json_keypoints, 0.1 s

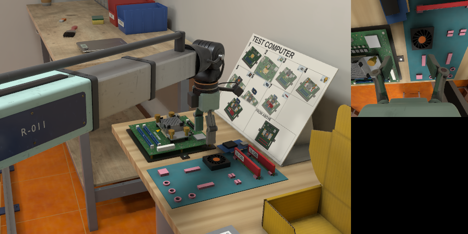R 684 424 81, 0 0 -100, -5 -100 0, 73. Base. Camera 205 -542 628, 34 84 -42, 93 -38 -1
{"arm": {"points": [684.9, 423.9, 200.8, 686.8, 470.4, 80.8, 681.9, 377.5, 80.8]}, "base": [0.0, 0.0, 0.000]}

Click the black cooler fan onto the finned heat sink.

{"arm": {"points": [704.7, 393.2, 171.8, 704.1, 438.8, 51.4, 703.4, 345.7, 52.2]}}
